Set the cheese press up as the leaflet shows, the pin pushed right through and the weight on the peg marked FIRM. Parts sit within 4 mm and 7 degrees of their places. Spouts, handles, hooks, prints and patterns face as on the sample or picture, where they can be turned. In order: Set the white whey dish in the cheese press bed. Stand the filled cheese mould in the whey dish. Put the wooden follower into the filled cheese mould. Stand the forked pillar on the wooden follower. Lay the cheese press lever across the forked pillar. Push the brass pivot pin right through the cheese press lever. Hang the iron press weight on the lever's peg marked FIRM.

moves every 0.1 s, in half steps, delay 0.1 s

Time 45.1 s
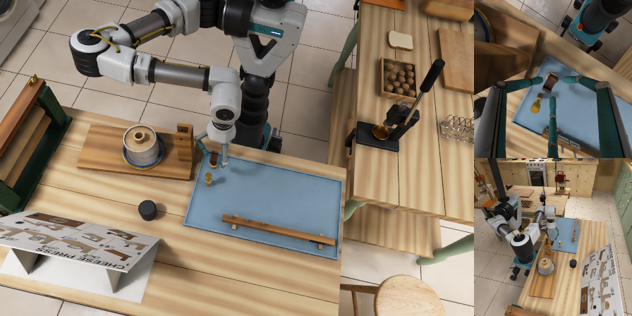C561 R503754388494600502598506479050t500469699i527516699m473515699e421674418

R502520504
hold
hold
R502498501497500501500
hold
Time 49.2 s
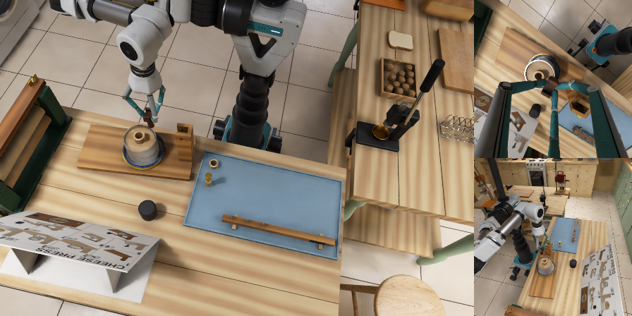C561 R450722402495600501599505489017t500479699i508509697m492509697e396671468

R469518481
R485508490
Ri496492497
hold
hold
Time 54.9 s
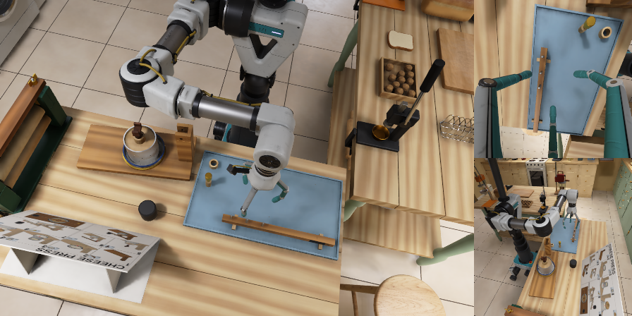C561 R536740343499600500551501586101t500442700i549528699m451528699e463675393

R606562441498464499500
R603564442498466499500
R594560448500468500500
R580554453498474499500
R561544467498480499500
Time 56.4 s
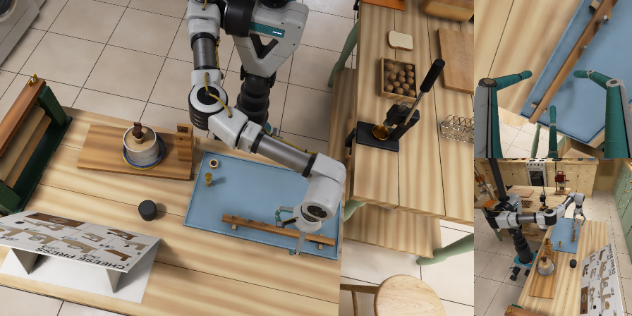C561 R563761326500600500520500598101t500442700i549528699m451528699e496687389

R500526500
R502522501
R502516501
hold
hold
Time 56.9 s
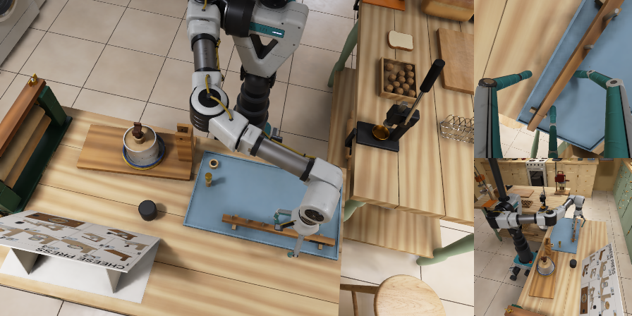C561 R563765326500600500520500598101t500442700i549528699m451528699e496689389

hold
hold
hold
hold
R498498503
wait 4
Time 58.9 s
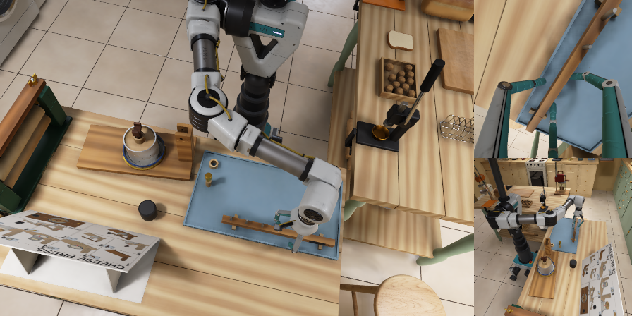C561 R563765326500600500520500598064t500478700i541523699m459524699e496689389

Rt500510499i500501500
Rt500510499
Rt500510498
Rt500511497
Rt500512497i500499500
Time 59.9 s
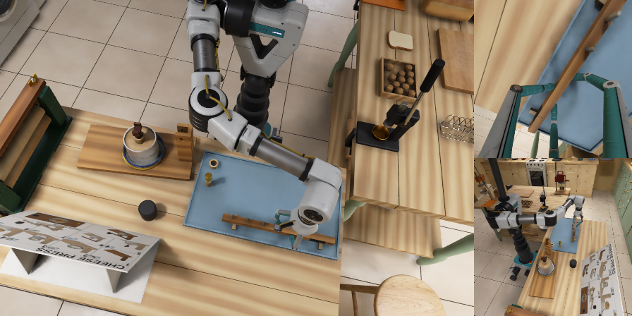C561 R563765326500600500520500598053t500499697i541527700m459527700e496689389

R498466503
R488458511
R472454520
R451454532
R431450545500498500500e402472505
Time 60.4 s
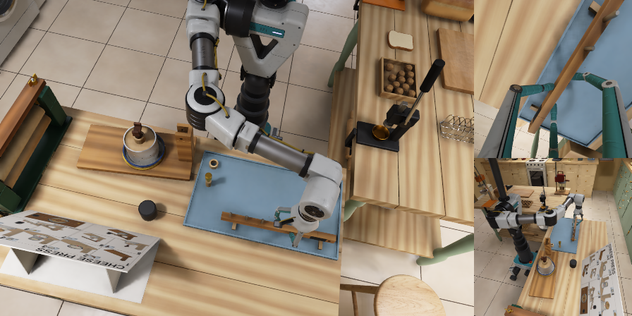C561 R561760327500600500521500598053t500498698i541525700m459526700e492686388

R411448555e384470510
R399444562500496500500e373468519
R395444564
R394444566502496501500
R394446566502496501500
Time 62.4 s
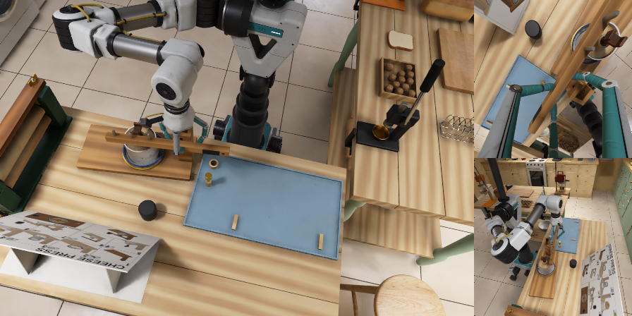C561 R475721377500600499512501599053t500498698i541525700m459526700e408669436

R390472568502496501500
R397482565
R410496557
R429508546501498503500
R451518532
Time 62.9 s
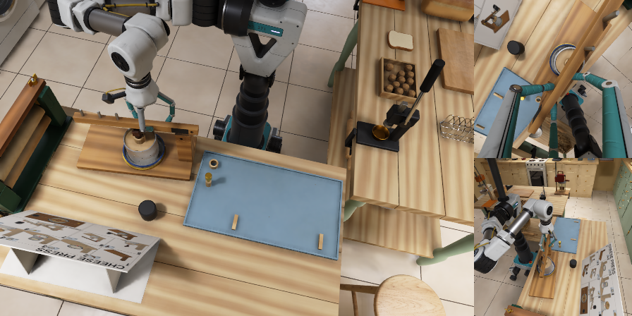C561 R452717390500600499510501600053t500498698i541525700m459526700e398672459

R469518520
R486512510
hold
hold
hold
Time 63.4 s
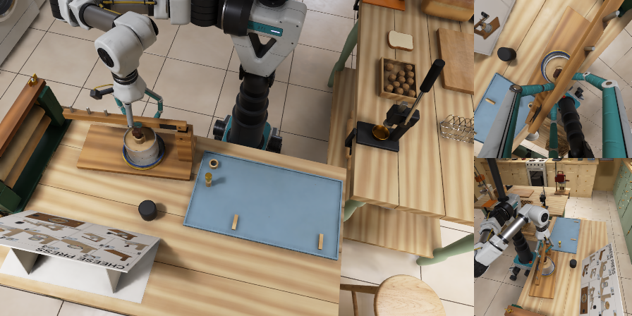C561 R445720395499600499509501600053t500498698i541525700m459526700e396675467

hold
R503496502
hold
R506496502
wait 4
R503496502503500499500
R502496501506500499500
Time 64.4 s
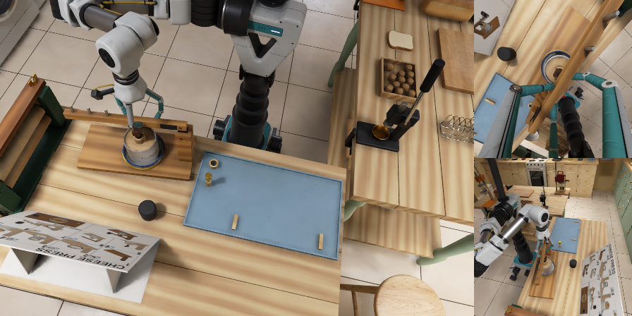C561 R445720395499600500509501600053t500498698i541525700m459526700e396675466

R503496499510500500500
R501496498512500501500
R501496498512500501500
R501496498509502501500
hold
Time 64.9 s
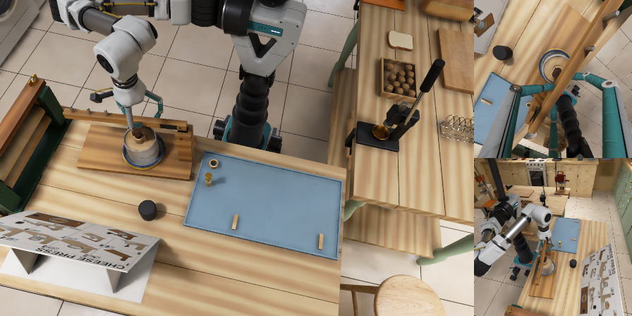C561 R445720395500600506509494599053t500498698i541525700m459526700e397674462

hold
hold
R503502502
R503506502
R503510502
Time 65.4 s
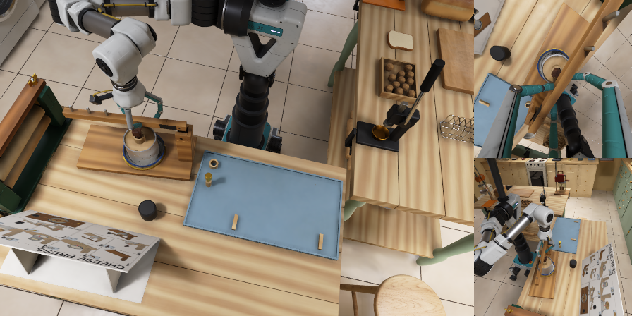C561 R445720395499600508510492599053t500498698i541525700m459526700e397674462

R503510502
R503510502
R503508502
R503504502
hold
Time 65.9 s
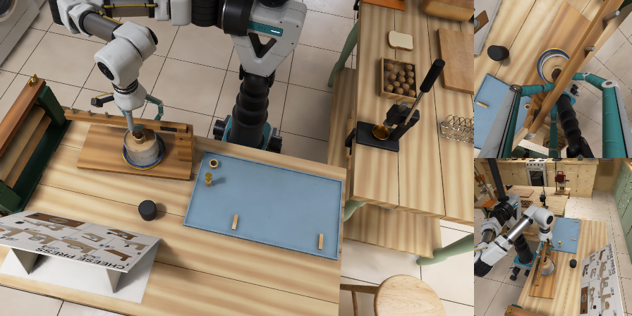C561 R445723395499600508510492599053t500498698i541525700m459526700e397675462

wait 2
R503500499
R503504499e499500504
R503508499e498502506
R503508499e498504506
R503510502e498506506
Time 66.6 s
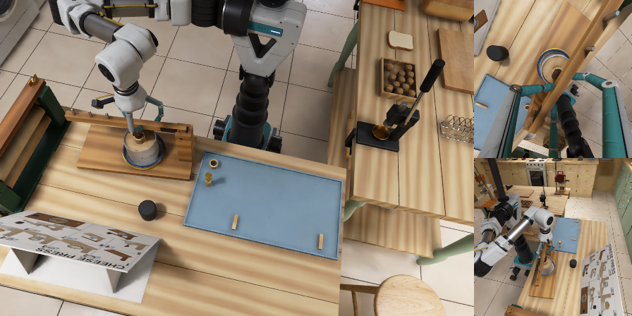C561 R445725395499600508510492599053t500498698i541525700m459526700e397676462

R503510502e497506508
R503512502e498508506
R504510501e497508508
R506510502e498506506
R506510502e498506506
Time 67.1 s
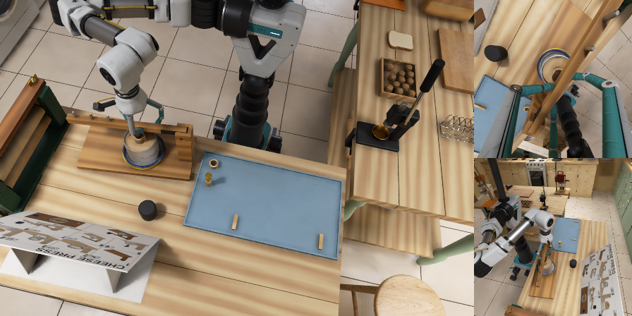C561 R445728395499600508510492599053t500498698i541525700m459526700e397677463

R506508502e498504506
R506506502
R506504502
R506504502
hold
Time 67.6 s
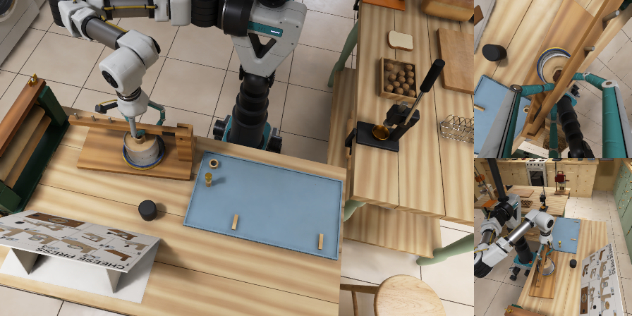C561 R446730395499600508510492599053t500498698i541525700m459526700e396677463

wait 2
R504498501t500502500i500499500m500499500
R504496501t500501500i499500500m500501500
R504494501t500499500i501500500m499500500
R503490502t500499499i502500500m498500500
R503478502t500498499i503500500m497500500
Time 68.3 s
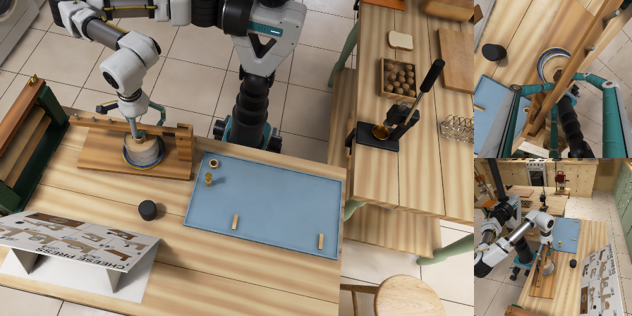C561 R446730395499600508510492599055t500496698i542526700m460527699e397677463

R503466502t500498500i503501500m496501500
R504458501t500486501i507503500m492503500
R504458501t500475501i511506499m488505500
R503468499t500467501i514507499m486507500
Rt500470501i512506499m489505500
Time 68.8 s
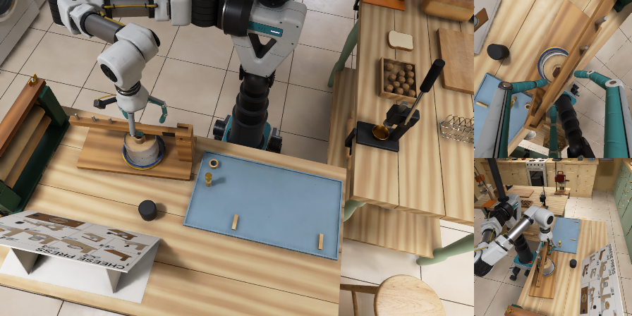C561 R446724395499600508510492599086t500474699i552531700m448531700e397675462

Rt500481501i506503500m495502500
Rt500492500i501500500m499500500
R503498502i497498500m502499500
Ri496498500m503498500
Ri496498500m504497500
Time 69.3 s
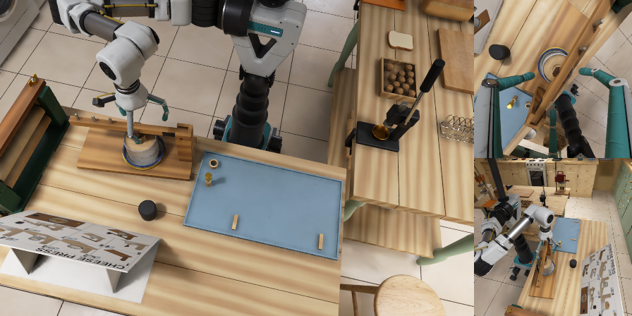C561 R446722394499600508510492599111t500449699i558534699m442534700e397674461

Rt500501500i499500500m500499500
R510492500t500506500i496497500m504498500
R519484494t500512500i491495500m508496500
R537476484498500499500t500512500i490494500m510494500
R559470475t500512500i490494500m510494500
R581466463496500499500t500512500i490494500m510494500e524460441
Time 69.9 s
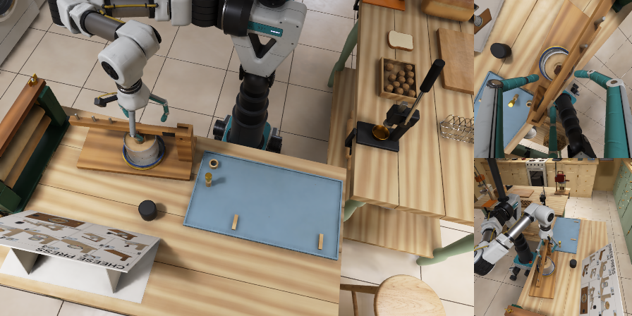C561 R448721394500600508510492599089t500461700i549528699m451528700e398674459

R601466455t500512500i490494500m510494500
R616474448494500501500t500505500i490494500m510494500e544448418
R622486446496500499500t500505500i490494500m511494500e551462409
R621504444494500498500i490494500m511494500e552476410
R619520446494500498500i490494500m511494500e553492412
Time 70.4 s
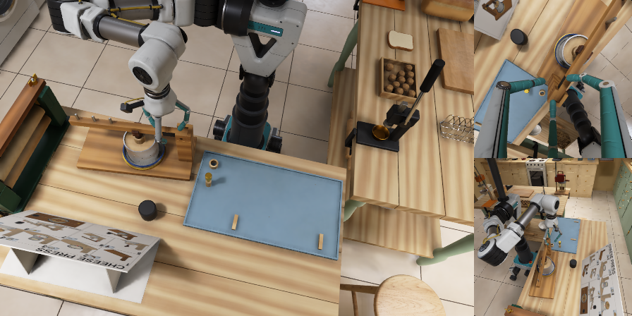C561 R471715383499600505510495599051t500476700i531518700m469518700e408664438

R612544450i490494500m510494500e548508419
R601566455494500498500t500507498i493496498m507496498
R584588463t500499500i499500500m502499500
R565606472496498499500t500502499i496498499m504498499
R546608483t500497501i499500501m500500501
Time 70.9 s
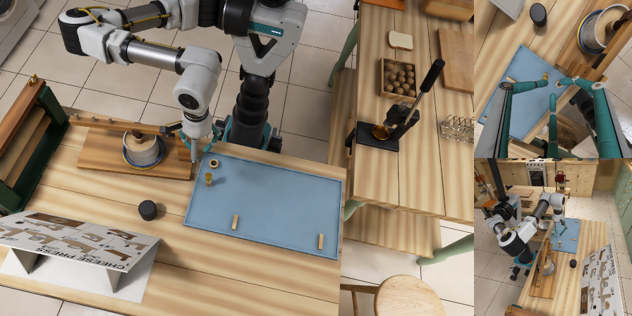C561 R490725373500600502510498599030t500481698i520511698m481511699e417666425

R530604492t500498501e505554482
R518584495e501540491
R511564498e497532498
R507540500
R504520501
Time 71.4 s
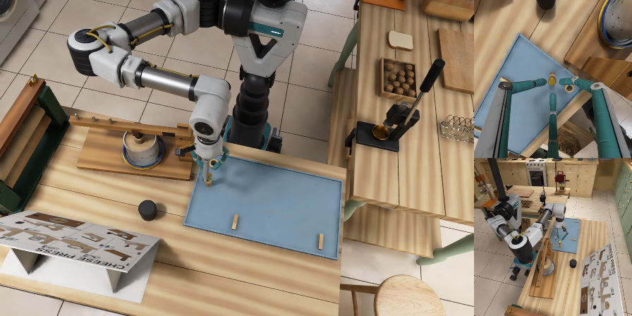C561 R496745370500600501509499600032t500478700i519511699m481511700e420675420

hold
hold
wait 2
R502500501
R502506501
R502514501
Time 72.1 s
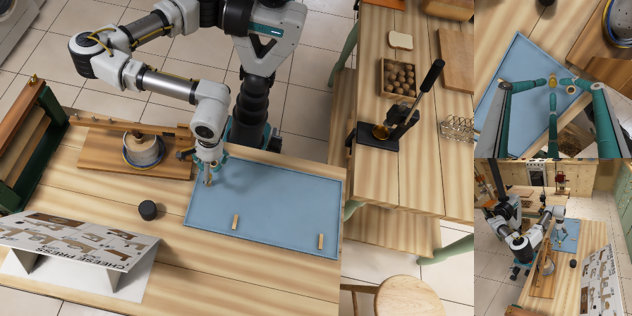C561 R497748370500600501509499600032t500478700i519511699m481511700e420677419

R502522501497500501500
R503526499
R503526502
R502522501
R502514501
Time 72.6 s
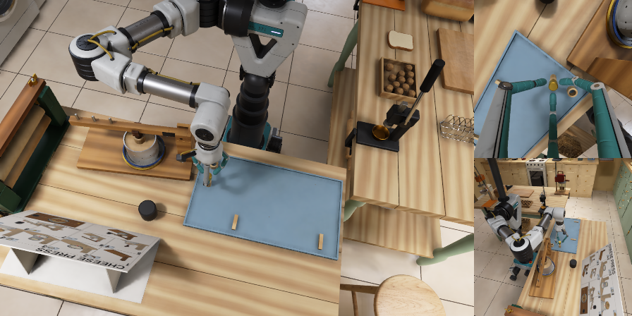C561 R496753370500600500509500600032t500478700i519511699m481511700e419680419

hold
hold
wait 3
R503498502t500506500i496497500m504497500
hold
Rt500506500i496497500m505497500
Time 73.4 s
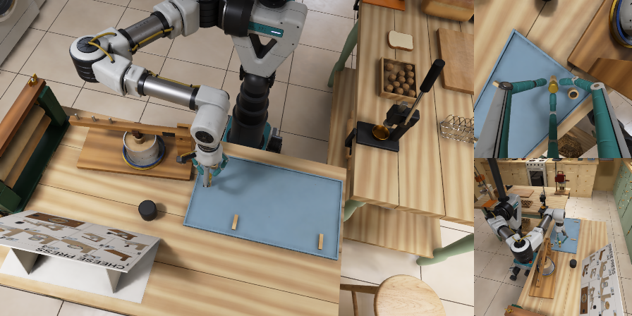C561 R496755370500600500509500600029t500479700i518511699m482510700e419681419

Rt500506500i496498500m505498500
Rt500506500i496498500m505498500
Rt500505498i494497498m506497498
Rt500514494i481489492m519488492
Rt500523489i470482485m531481484
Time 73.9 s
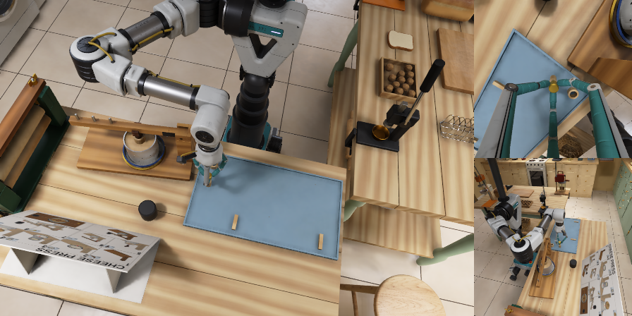C561 R497755370500600500509500600018t500486700i514508700m486508700e419681419

Rt500526488i466480482m535480481
Rt500525490
Rt500524490m534480482
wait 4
R501498498
hold
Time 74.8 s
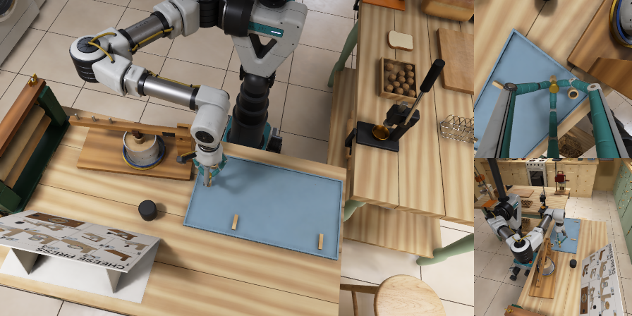C561 R497755370500600500509500600015t500489698i513508699m487508699e419681419

hold
R502498501
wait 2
R502494501
R502486501499502502500t500523491i465481482e499502504
R502474501e501500506
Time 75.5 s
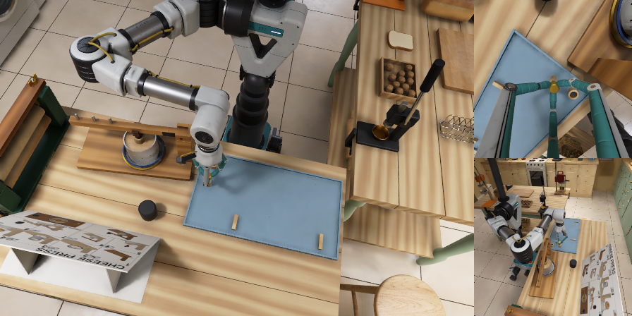C561 R496755370500600500509500600015t500489698i513508699m487508699e419681419

R503462502e502492508
R503452502e503482509
R502440501e505472511
R503432499e505464511
R503432502m535481482e505462511
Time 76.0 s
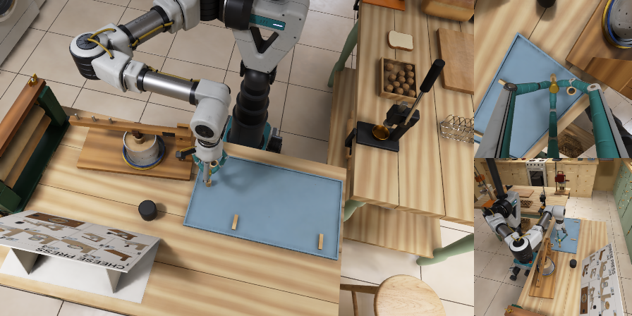C561 R496747370500600500510500600015t500488698i513508699m487507699e420678421

R503436502e503458509
R503446502e503464509
R502448501e502462508
R502454501e502466508
R502450501e502462508
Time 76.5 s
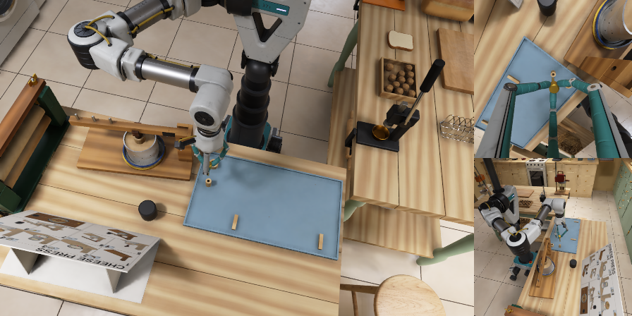C561 R496734370500600499510501600015t500489698i513508699m487508699e422668422

R503446502e502460508
R503442502e502456508
R504442501e503454507
R503442499e501454506
R503446499t500522492m536482482e501458506
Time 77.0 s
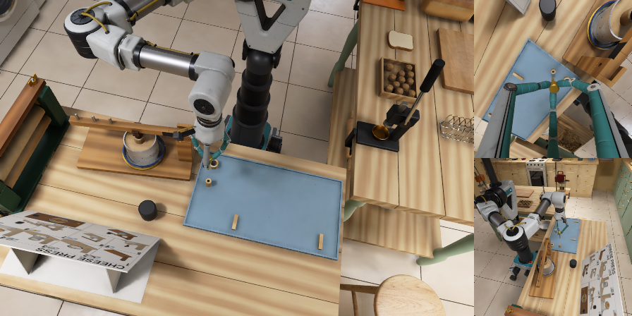C561 R496723370500600499510501600015t500489698i513508699m487508699e423659423

R502444501e498458506
R503450502e498462506
R503448502e499462504
R503450502e499464504
R502450501e499464504
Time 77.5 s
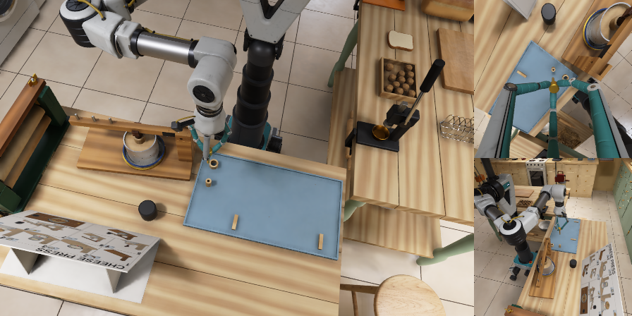C561 R496713370500600499510501600015t500488698i513508699m487508699e423652423

R503448502e499464504
R503446502e499462504
R503448502e499462504
R504454501i464482482m536481481e499468504
R502466501e499480504
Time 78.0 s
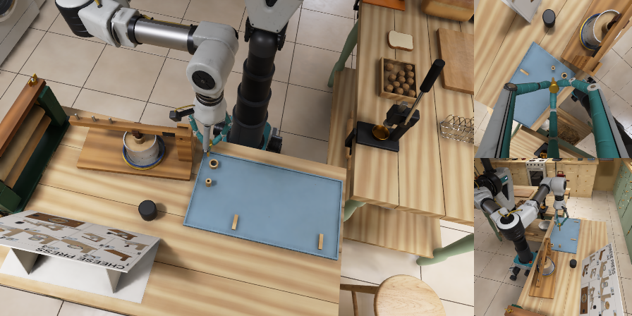C561 R496702370500600499510501600015t500488698i513508699m487508699e424643424

R503480502e499494504
Re501502503
hold
hold
hold
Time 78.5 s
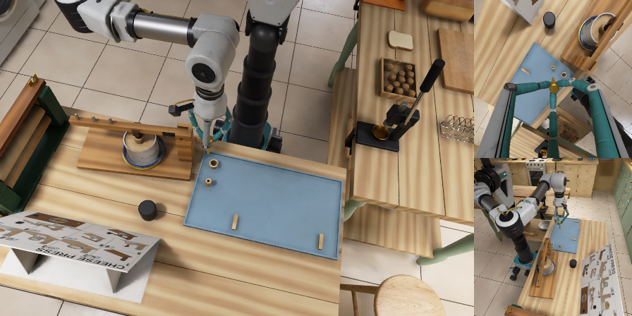C561 R496699370500600500510500600015t500488698i513508699m487508699e424642424

R509508497496496499500
R516522491490492500500
R526544486483488500500
R536562483477484501500
R544580482470478501500
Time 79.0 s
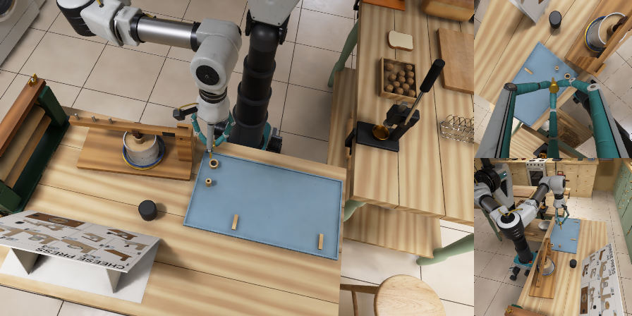C561 R499705367500600492504508600015t500488698i513508699m487508699e425646424

R547592484464476500500
R544598492460474499500
R540598501456474497500
R536596515456476494500t500521492i464482481m536482481
R532592524455478491500
